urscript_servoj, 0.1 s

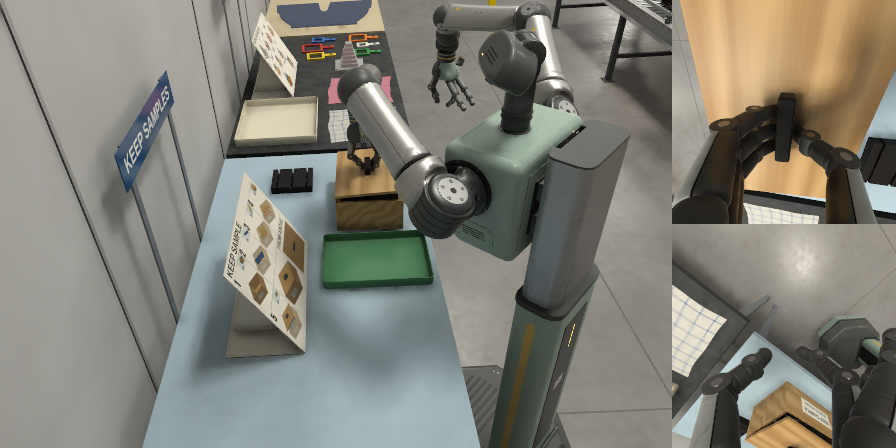R joints 134 45 -148 73 -76 34 -74, 573 -499 203, 1 0 -100, -100 -1 -1, 27, tips 0 -23 145, 23 103 129, 0 22 147, -23 99 132. L joints 118 -11 -128 66 -56 50 34, 562 -86 147, -13 -6 -99, 74 66 -14, 12, tips 0 16 144, 23 -14 146, 0 -14 146, -23 -13 146. Torso joints 685. Base. Camera -441 1030 1052, 58 -55 -60, -72 -69 -5
servoj([2.3354, 0.7927, -2.5762, 1.2697, -1.3293, 0.5962, -1.2905]) # right
rq_move(200) # right
set_thumb([0.000, -0.023, 0.145]) # right
set_index([0.023, 0.103, 0.129]) # right
set_middle([0.000, 0.022, 0.147]) # right
set_ring([-0.023, 0.099, 0.132]) # right
servoj([2.0630, -0.1994, -2.2321, 1.1539, -0.9798, 0.8743, 0.5943]) # left
rq_move(231) # left
set_thumb([0.000, 0.016, 0.144]) # left
set_index([0.023, -0.014, 0.146]) # left
set_middle([0.000, -0.014, 0.146]) # left
set_ring([-0.023, -0.013, 0.146]) # left
set_torso([0.685])
set_base([0.000, 0.000, 0.0000])

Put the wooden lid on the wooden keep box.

servoj([2.3335, 0.7915, -2.5765, 1.2670, -1.3288, 0.5976, -1.2915]) # right
rq_move(201) # right
set_index([0.023, 0.102, 0.129]) # right
set_middle([0.000, 0.021, 0.147]) # right
set_ring([-0.023, 0.103, 0.129]) # right
servoj([2.0566, -0.2112, -2.2435, 1.1277, -0.9779, 0.8704, 0.5926]) # left
rq_move(255) # left
set_thumb([0.000, -0.011, 0.130]) # left
set_index([0.023, 0.003, 0.140]) # left
set_middle([0.000, 0.002, 0.140]) # left
set_ring([-0.023, 0.004, 0.138]) # left
